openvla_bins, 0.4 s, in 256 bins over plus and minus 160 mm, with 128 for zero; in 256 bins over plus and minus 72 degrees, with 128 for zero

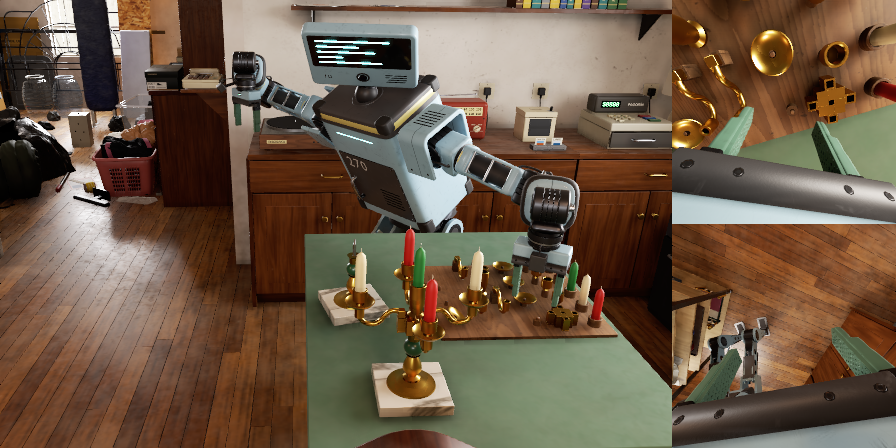R -302 -337 2052, -1 93 38, -63 -30 72, 110. L 428 153 1296, -1 91 41, 87 21 -44, 72. Base. Camera 702, 1 -93 -38

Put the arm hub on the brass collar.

128 128 128 128 128 128 255 173 141 131 125 91 113 167 128 128 128
